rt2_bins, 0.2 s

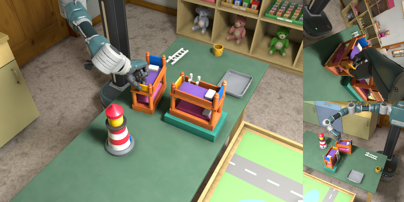R 487 -507 133, 32 13 -94, -28 96 3, 1, tips 15 37 124, 24 53 125, 6 53 125, -10 42 56, -22 41 51. Base. Camera 999 -1113 832, -43 56 -70, 81 58 -3

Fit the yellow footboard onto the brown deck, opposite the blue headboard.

0 128 128 124 128 129 129 255 128 128 128 128 128 128 128 128 128 128 128 128 128 128 128 128 128 128
